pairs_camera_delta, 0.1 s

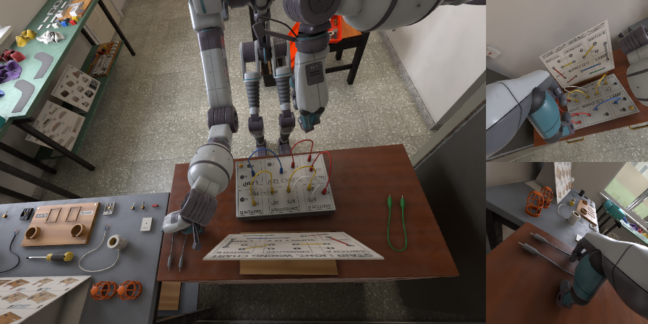R -204 254 823, 16 49 86, -99 2 17, 31, tips 24 24 134, 24 96 134, 8 54 93. L 149 -124 584, 10 26 96, -23 -93 27, 8, tips 24 -38 133, 26 -78 136, 9 -54 93. Base. Camera 799, -16 -48 -86

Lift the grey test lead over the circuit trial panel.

R: position x=-1 y=-4 z=-8 rotation rx=+0.2 ry=+0.1 rz=+0.0 grip=-7 thumb thumb_x=+0 thumb_y=+4 thumb_z=+0 index index_x=+1 index_y=-8 index_z=+0 middle middle_x=+0 middle_y=+0 middle_z=-4 | L: position x=+0 y=+0 z=+0 grip=+1 thumb thumb_x=+0 thumb_y=+0 thumb_z=+0 index index_x=+0 index_y=+0 index_z=+0 middle middle_x=+0 middle_y=+0 middle_z=+0 | base forward=+0 left=+0 turn_left=+0.0
